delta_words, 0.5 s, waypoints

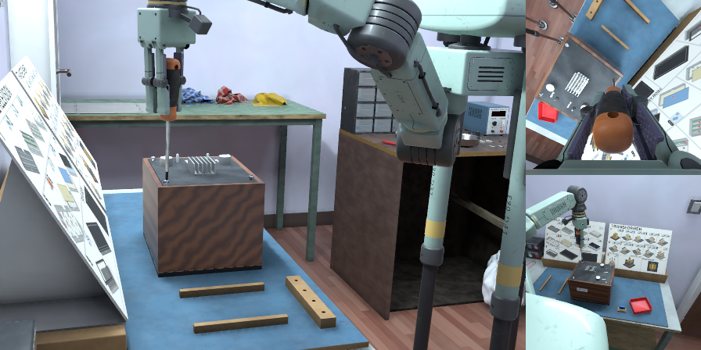R -153 133 1039, 0 100 0, -59 0 -81, 29. Base. Camera 441, 1 24 97, 100 -4 0

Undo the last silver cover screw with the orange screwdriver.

R up 3 near 1 cw 56 close 29 B500500500
